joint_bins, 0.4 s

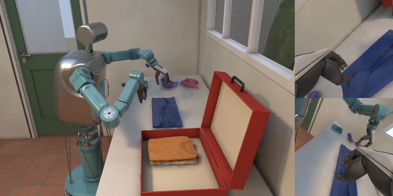R joints 56 43 -37 128 80 -81 -9, 412 -109 163, 2 8 -100, 26 96 8, 29, tips 15 25 125, 21 69 126, 4 69 125. L joints 97 37 -80 110 60 -88 71, 542 132 182, -9 0 -100, -100 0 9, 28, tips 15 -25 125, 21 -68 126, 4 -69 125. Torso joints 238. Base. Camera 491 -1513 749, -3 92 -38, 100 1 -5

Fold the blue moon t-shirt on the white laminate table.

128 128 128 130 127 128 130 76 128 128 128 128 128 128 128 128 128 128 129 128 130 128 128 129 76 128 128 128 128 128 128 128 128 128 128 185 81 128
